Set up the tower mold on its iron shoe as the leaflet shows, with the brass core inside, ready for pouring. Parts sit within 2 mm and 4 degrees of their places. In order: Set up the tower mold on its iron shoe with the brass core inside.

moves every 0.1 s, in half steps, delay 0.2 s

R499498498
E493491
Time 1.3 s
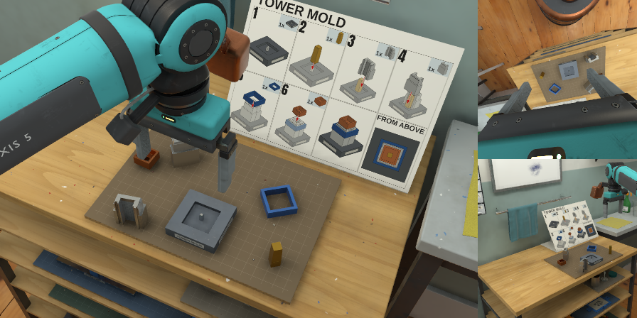C549 R488640364500600500410500544110

E477471
E462452
E459449
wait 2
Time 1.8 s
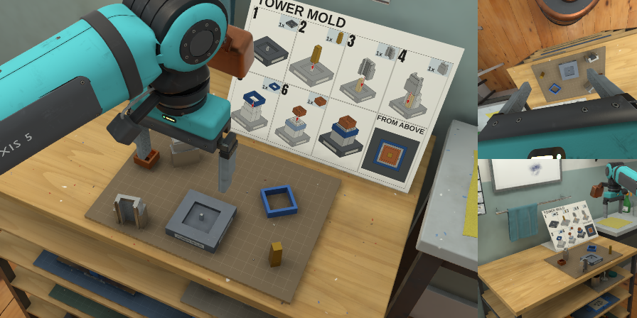C549 R488640364500600500410500544110

hold
hold
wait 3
E500503
E501522
E503552
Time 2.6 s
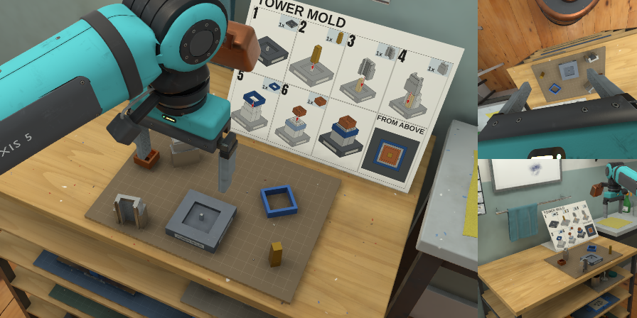C549 R488640364500600500410500544110

E505587
E507615
E508630
E508629
E507612
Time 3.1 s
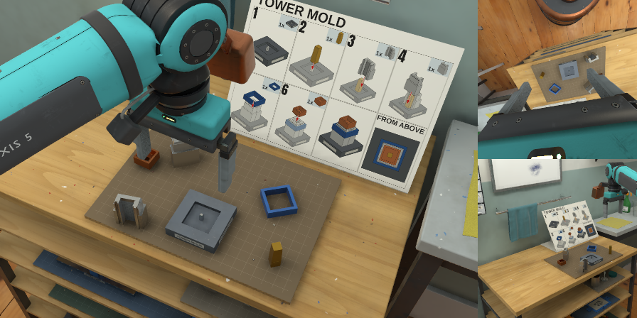C549 R488640364500600500410500544110

E505580
hold
hold
hold
hold
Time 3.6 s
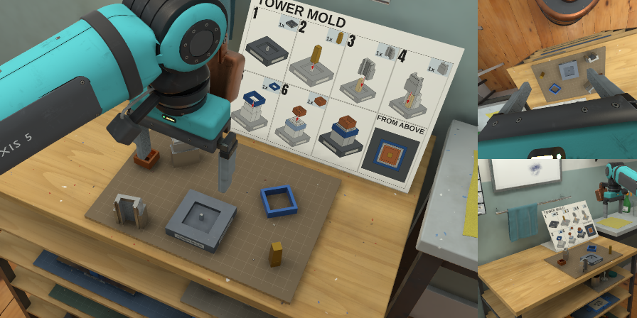C549 R488640364500600500410500544110

hold
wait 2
R513502503500492500460
R530512507500482500460
R551540514500472500460
R565568515500466500467
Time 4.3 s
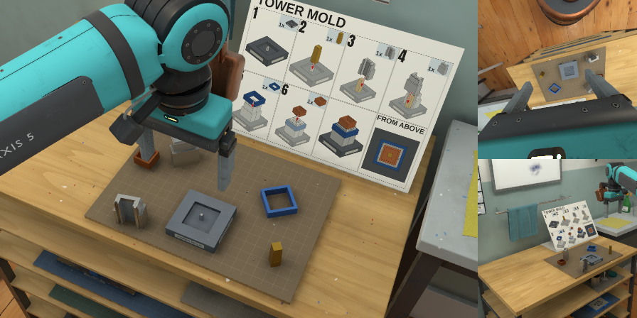C549 R488640364500600500410500543102

R575594519500460500500
R577604520502458499500
R576612519502458500500
R574614517502460498500
R570618518500462498500
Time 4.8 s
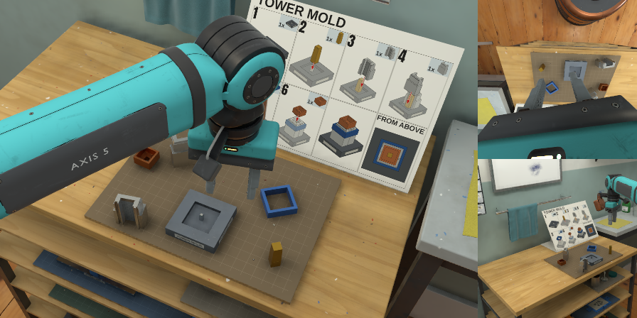C549 R506659369500600500401500512048

R564618519500464498500
R555612514500468500500
R545602511500474498500
R529582507500482498500
R517560505500490498500
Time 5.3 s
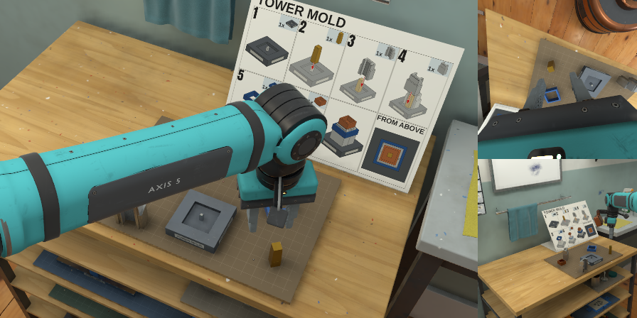C549 R521687373499600500402499483048

R506534501
R502514500
R498502500
hold
hold
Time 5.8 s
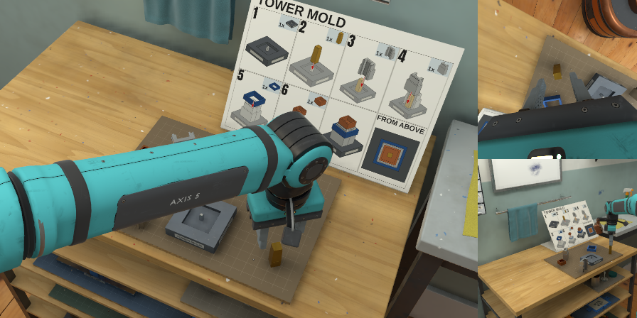C549 R525699374500600500403500476048

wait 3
R496496499
hold
hold
R496496499
hold
hold
R498516500502502500500
R498534500502504500500
R498552500500504500500
R498556500
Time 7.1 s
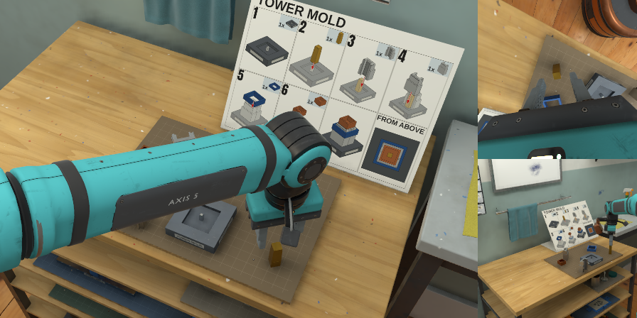C549 R525699374500600500403500477048

R498548500500502500500
R498534500
R498516500
hold
hold
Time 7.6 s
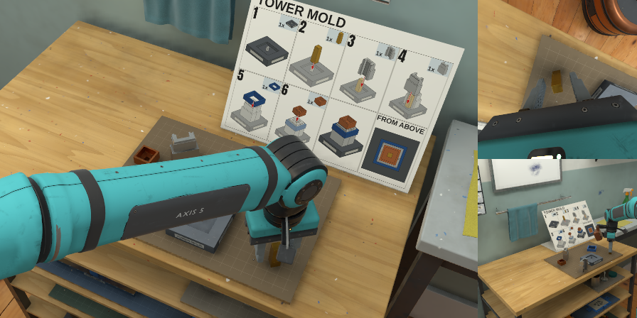C549 R525711374500600500402500479048

R498496498500500500460
R498498498500500500460
R498498500500500500466
hold
hold
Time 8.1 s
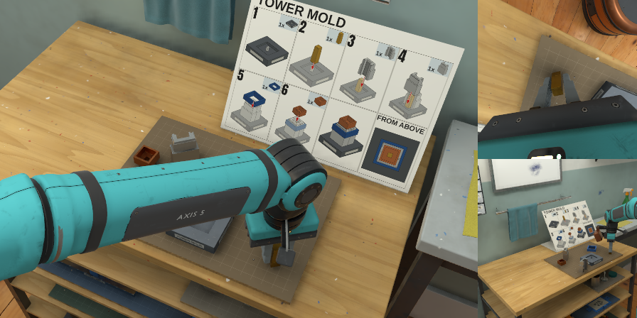C549 R525712374500600500402500479017

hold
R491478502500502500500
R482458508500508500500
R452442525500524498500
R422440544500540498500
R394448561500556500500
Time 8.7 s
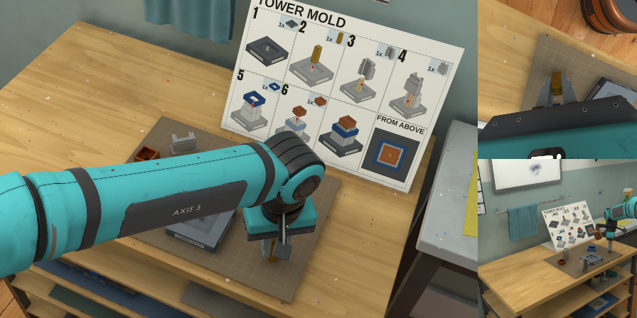C549 R523708375500600500401500483017

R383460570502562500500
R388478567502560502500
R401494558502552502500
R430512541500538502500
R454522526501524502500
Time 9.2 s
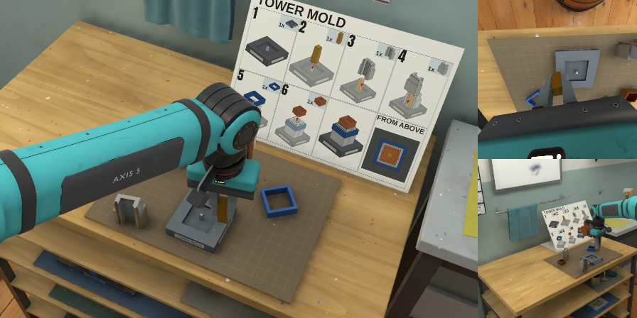C549 R499699390501600500404501527017

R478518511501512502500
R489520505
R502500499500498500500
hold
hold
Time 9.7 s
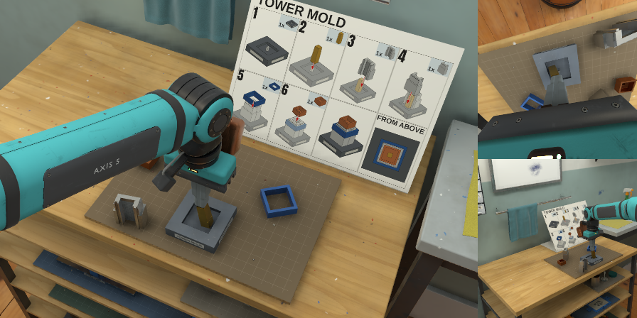C549 R492699394501600500409501542000

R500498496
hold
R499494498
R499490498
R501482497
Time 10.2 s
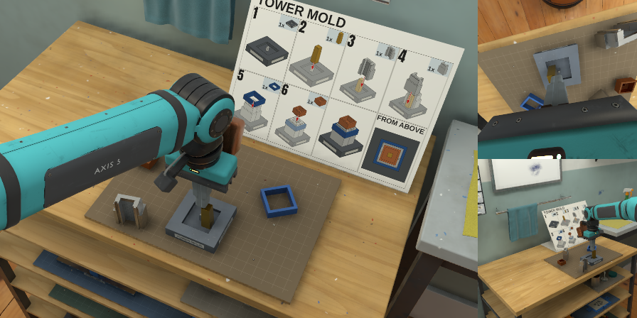C549 R492699394501600500409501540000

R504478494500498500500
R507478490501496502540
R510484487501496502540
R510488487501496502540
R507494491500498500527
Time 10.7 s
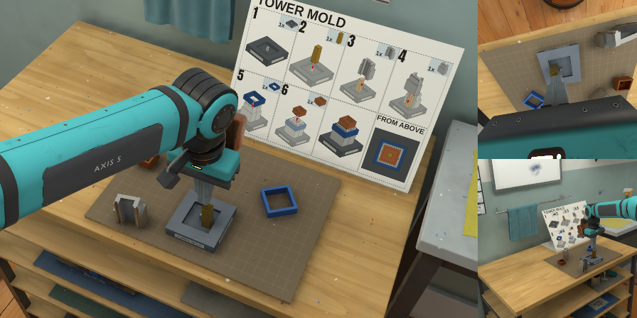C549 R493696393500600500408500539010

R504496494
R501500497500500500500
hold
hold
hold
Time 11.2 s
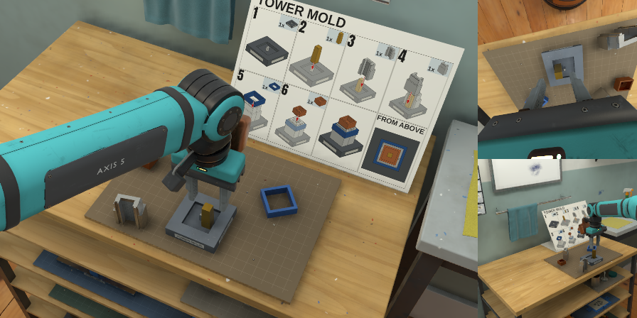C549 R495695391500600500407500538047

hold
hold
R499498498
hold
hold
R499498498
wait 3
R496516502500502500500
R495534504500504500500
R495552504
R496556502500502500500
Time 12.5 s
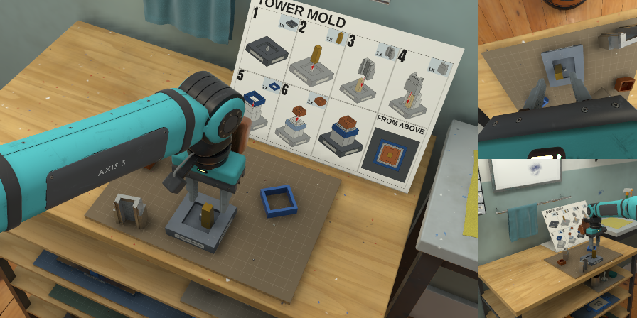C549 R495697392500600500408500539047

R497548499
R497534499
R497516499
R499506498
R499500498
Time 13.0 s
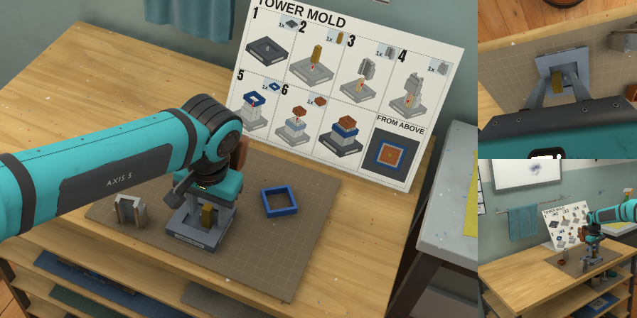C549 R494708392500600500408500540047

R499498498500500500460
R497498499500500500460
R497498499499500498460
R499498498499500498479
hold
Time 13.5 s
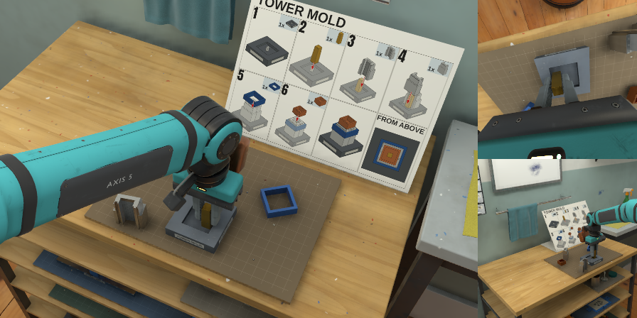C549 R494709392500600500408500540017

R499498498
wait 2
R499492498
R499486498
R497478499
R497474499
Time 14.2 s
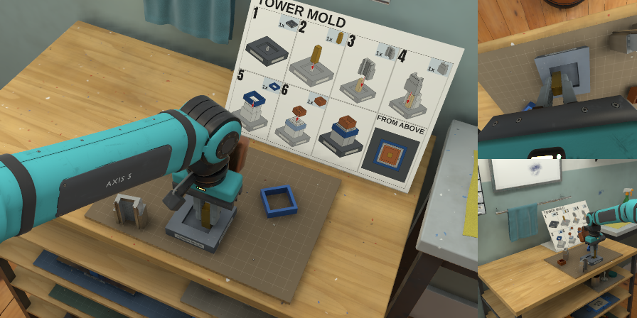C549 R494709392500600500408500540017

R498472501
R496474502
R491480508500502500500
R483488512
R483496512500502500500
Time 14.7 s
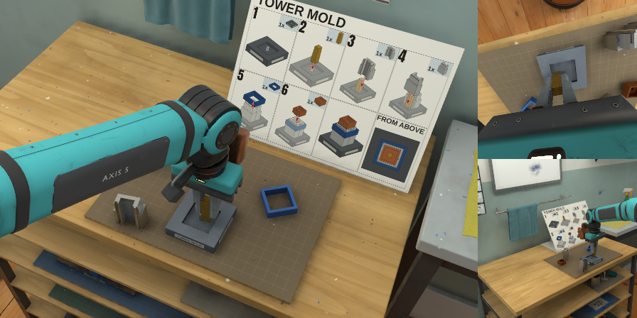C549 R494703392500600500408500540017

R487500510501502502500
hold
R496498502
hold
hold
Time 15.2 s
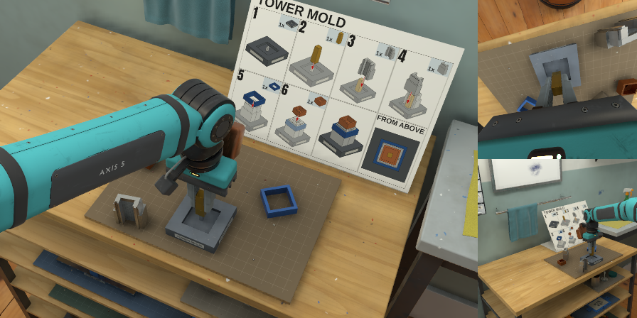C549 R491703395499600500409500541017

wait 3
R497498499
R497502499499500498500
R497506499
R499508498
R499510498
R499510498
R499510498
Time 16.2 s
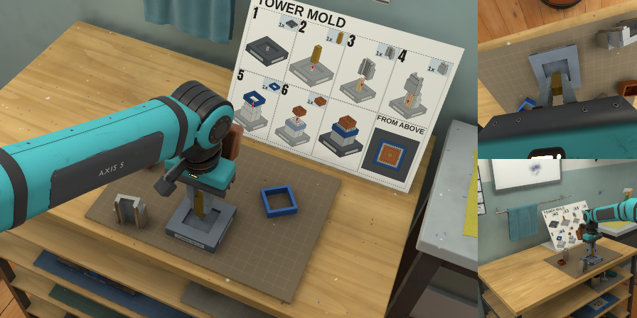C549 R491704395500600499409500541017

R499510498
R497510499
R497510499
R497510499
R499506498
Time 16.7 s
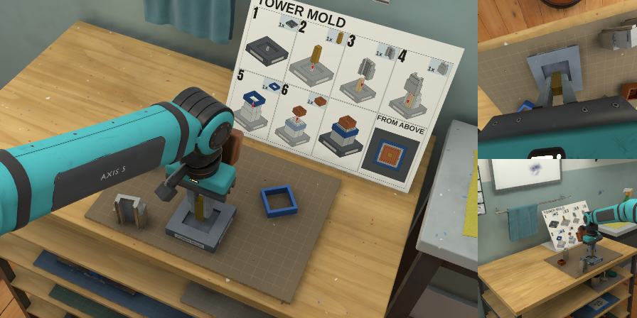C549 R491707395500600500409500541017

hold
hold
R499496498
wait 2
R497498499
R497498499500500500524
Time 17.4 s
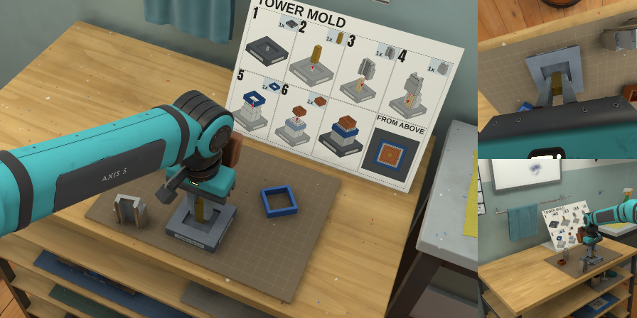C549 R491709395500600500409500541017

hold
hold
hold
R499492498
R499472498
R495446498
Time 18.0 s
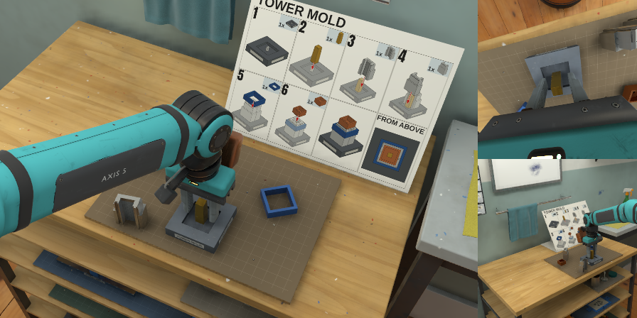C549 R491709395500600499409500541041

R476420500500496500500
R448408502500490500500
R409422501500482500500
R382450502500478500540
R372482502500476500540
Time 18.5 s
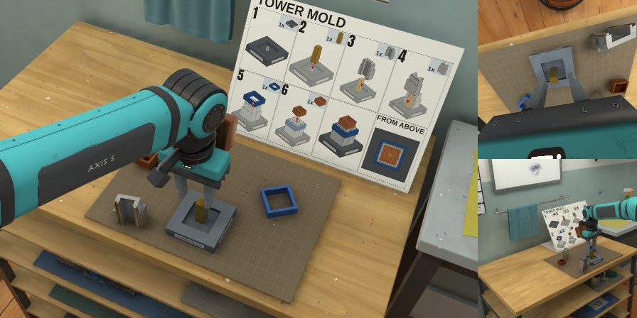C549 R487696395500600499408500539041

R384506501501478502540
R415526500501484502500
R446532499500490502500
R475524500
hold
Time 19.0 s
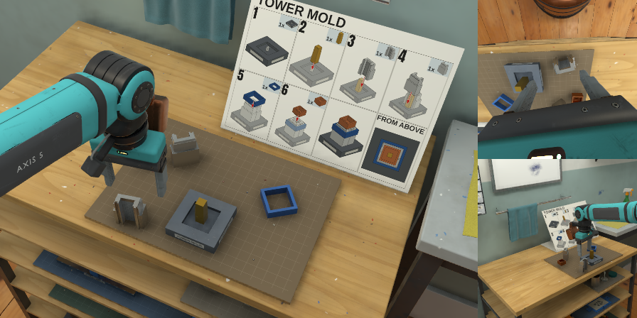C549 R461692396501600500403501523084

R498502498
hold
hold
hold
R500520498
R500542498
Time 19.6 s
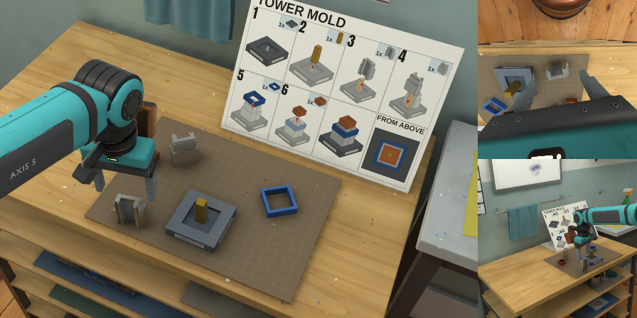C549 R458695396500600500402500521084

R500562498
R500566498
R500558498
R500542498
R500522498
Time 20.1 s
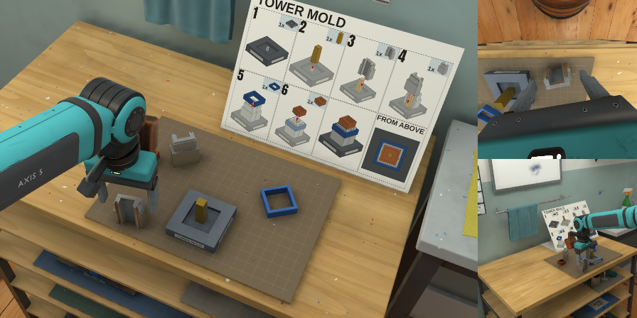C549 R458705396500600499402500521084

hold
hold
R500496498502500500460
R500496498500500500460
R500498498500500500460
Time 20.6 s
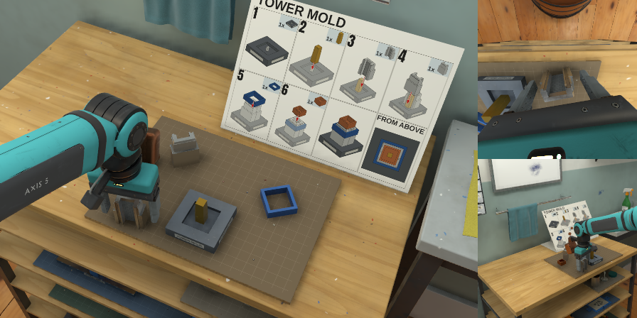C549 R458711396500600500402500521084

R500498500500500500460
R498498500500500500490
R498498500500500500490
R498498498500500500490
R500498498
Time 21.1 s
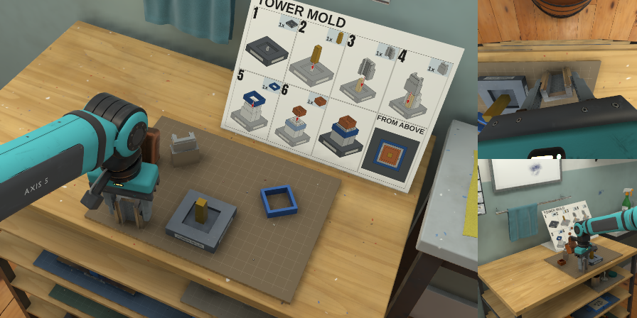C549 R459711396500600500402500521054

hold
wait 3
R502478500
R509454502
R532428514502504500500
R561414526502510502500
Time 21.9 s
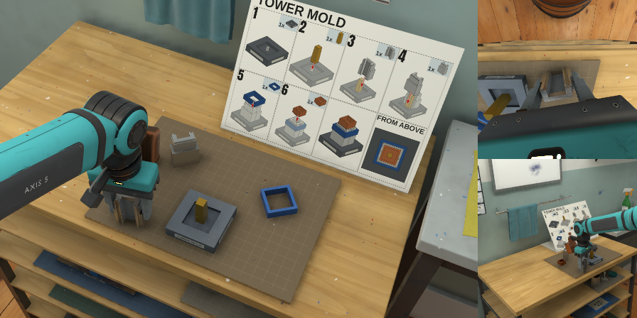C549 R459709396500600500402500521054

R593414539501514504500
R614426545501518504500
R627456540501520502500
R628486530501522502500
R601530504501518502500
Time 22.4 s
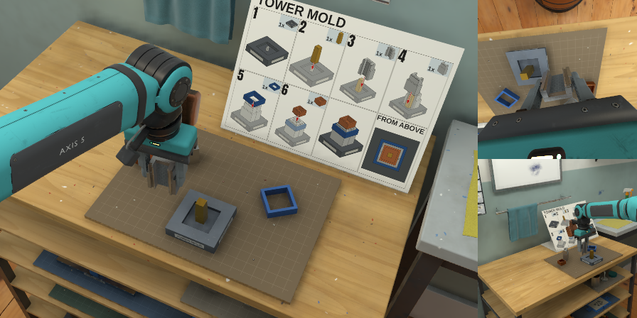C549 R477691404498600501405497531054

R562562483501512502500
R522566469500506500500
R501552471
R494528481
hold
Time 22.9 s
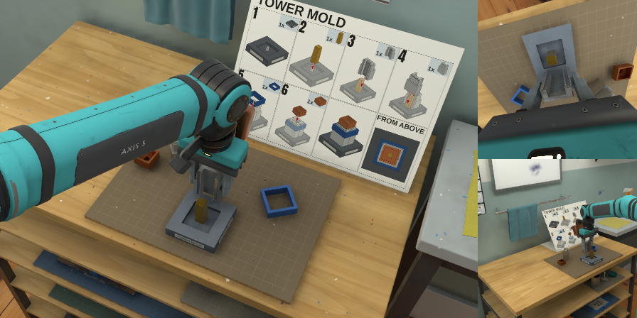C549 R495701403496600501409495541054

hold
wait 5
R498498496
R497498493
R493498490
R492498488
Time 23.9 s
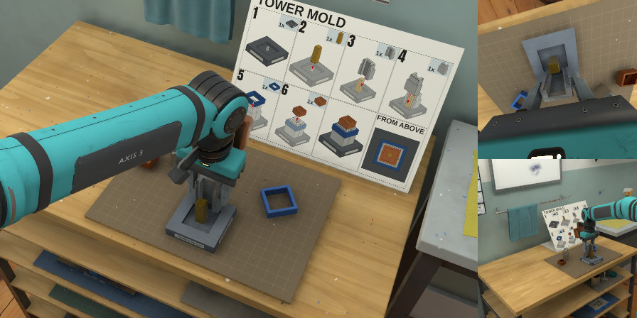C549 R494704401496600501409496541054

R492500486
R493500485500502500500
R492500488
R494500492
R495502494
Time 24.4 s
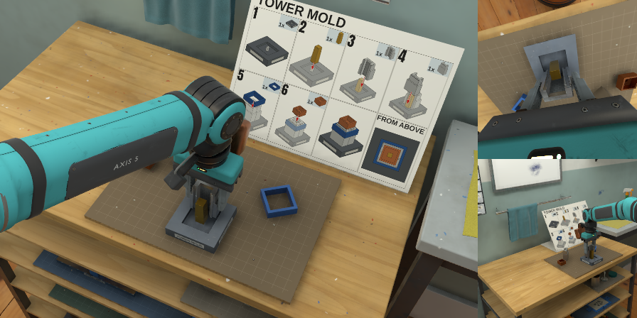C549 R493704399496600501409496541054

R497504495
R498504496
R501502497
R504500498
R502500499498500496500
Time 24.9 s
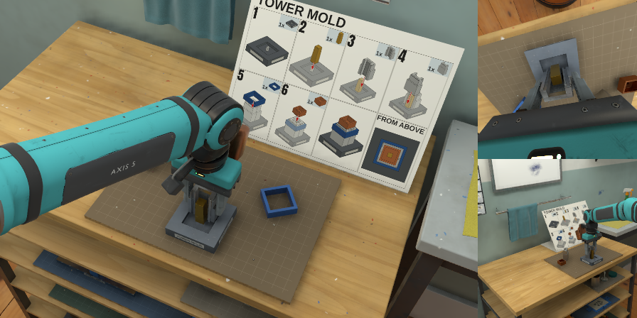C549 R493705397496600501409496542054

R500504500497500495500
R499508503498500492500
R499508503499500494500
R498504501
R498500501499500498500
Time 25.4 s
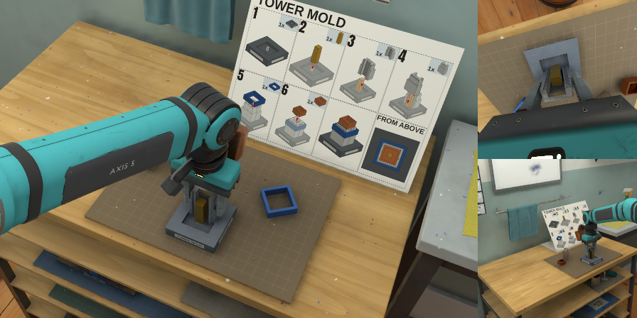C549 R493707398498600500409498542054

hold
hold
R499496498
hold
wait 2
R497498499500500500524
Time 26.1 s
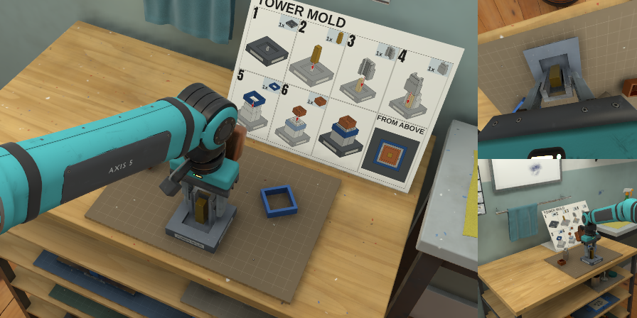C549 R493708398500600500409500541054

hold
hold
hold
R500494500
R500476500
R498452501
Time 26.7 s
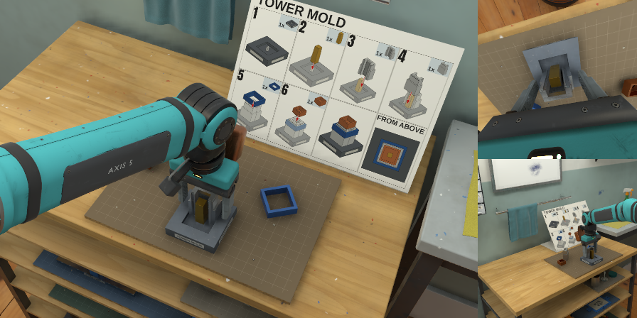C549 R493708398500600500409500541078

R496422502500498500500
R493408514500490500500
R482420552500468500500
R470446591500446500500
R460476619500432500500
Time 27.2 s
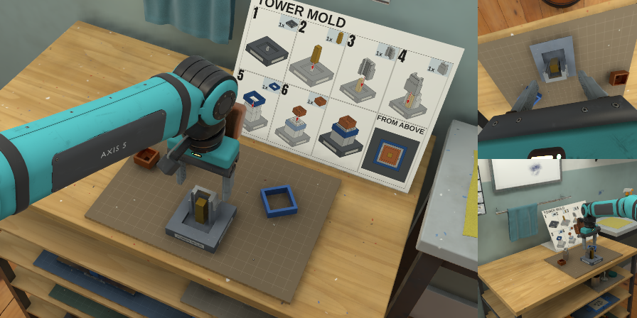C549 R492695399500600500408500540078

R459494622500430500506
R461510612500434500500
R466522595502444502500
R474530568502460502500
R484532544502474500500
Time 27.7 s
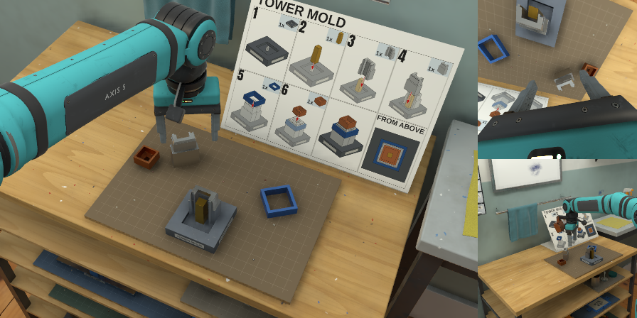C549 R484689426501600499401501487084

R491522520502486500500
R496512507
hold
hold
hold
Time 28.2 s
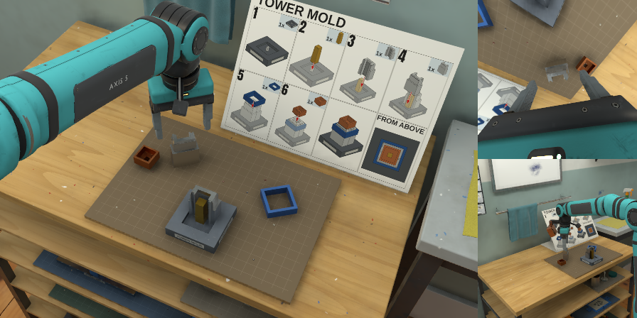C549 R481695434500600500404500471084

R498518499
R498540499
R501562498
R501568498
R501560498
